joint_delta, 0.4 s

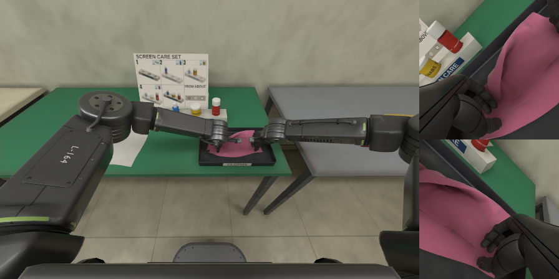R joints 99 49 -125 107 54 -49 77, 535 -214 19, -11 0 -99, 99 0 -11, 14, tips 13 26 104, 20 52 105, 5 53 105, -8 34 56, -18 33 50. L joints 92 9 -115 91 -121 64 -85, 527 -39 20, -12 0 -99, -99 0 12, 13, tips 13 -26 105, 20 -51 105, 6 -51 105, -8 -34 55, -18 -33 50. Torso joints 667. Base. Head 0 49. Camera 132 -1 535, 66 0 -75, 0 -100 0

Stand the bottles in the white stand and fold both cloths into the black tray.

R499498500497505501496501t500500500i501500500m500500500r500500500l500500500 L490491502431521474444502t500500500i500497501m500498501r500500500l500500500 B500500500
